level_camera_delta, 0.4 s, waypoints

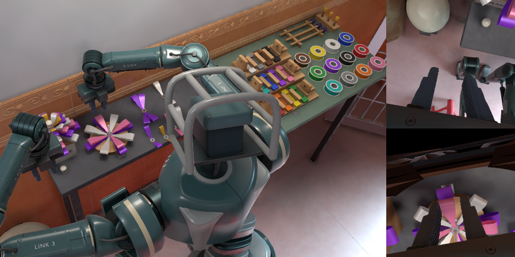R -205 1076 884, 0 100 0, 79 0 61, 28. L -299 994 575, 0 100 1, 82 0 57, 35. Base. Camera 1943, 9 79 60, 99 -11 0

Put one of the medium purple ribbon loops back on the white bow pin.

R618493553499518500494 L500500500 B500500500
